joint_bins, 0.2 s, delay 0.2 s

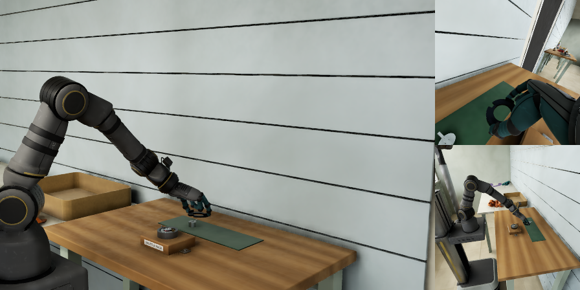R joints 38 19 37 119 90 -35 -26, 543 -97 80, 52 14 -84, 25 -97 0, 38, tips 12 5 105, 12 72 105, 5 38 52. Torso joints 539. Base. Camera -426 -1062 488, 73 67 -16, 68 -74 0

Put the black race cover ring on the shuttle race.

175 125 158 133 60 165 158 71 128 128 128 128 128 128 128 128 128 128 128 128 128
